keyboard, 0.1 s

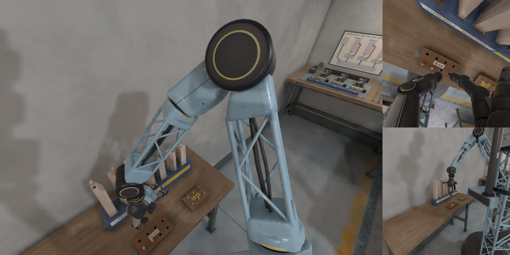R -183 751 334, 4 100 7, 38 -8 92, 16, tips 0 -21 176, 30 123 158, 0 18 178, -30 122 159. Base. Camera 908, 0 64 77, 100 0 0

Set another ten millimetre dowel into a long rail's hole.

> f18 s14 q1
